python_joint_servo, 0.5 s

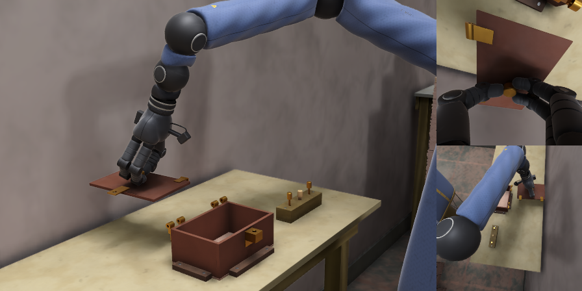R joints 114 1 -102 93 -69 3 71, 771 265 148, 34 15 -93, -40 92 1, 14, tips 0 -20 158, 15 15 159, -15 17 160. Torso joints 572. Base. Camera -270 983 562, 70 -66 -26, -69 -73 -2
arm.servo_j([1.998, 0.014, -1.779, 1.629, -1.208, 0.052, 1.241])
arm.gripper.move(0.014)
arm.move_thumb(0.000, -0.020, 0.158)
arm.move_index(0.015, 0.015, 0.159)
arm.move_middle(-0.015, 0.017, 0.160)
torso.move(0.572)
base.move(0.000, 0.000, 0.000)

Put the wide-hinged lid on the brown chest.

arm.servo_j([2.003, 0.010, -1.778, 1.632, -1.212, 0.049, 1.246])
arm.gripper.move(0.000)
arm.move_thumb(0.000, -0.009, 0.152)
arm.move_index(0.015, 0.005, 0.155)
arm.move_middle(-0.015, 0.006, 0.155)
base.move(-0.045, 0.062, -0.119)
